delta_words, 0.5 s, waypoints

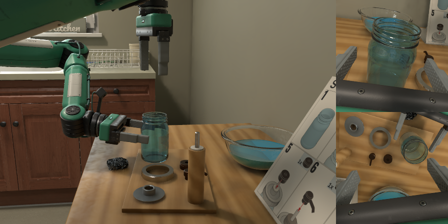R -35 71 743, 0 100 0, -41 0 91, 110. L -54 255 810, 99 12 -9, -9 0 -100, 110. Base. Camera 343, 0 24 97, 100 -1 0

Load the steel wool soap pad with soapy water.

R right 0 L right 19 down 1 near 2 tipaway 0 B500500500
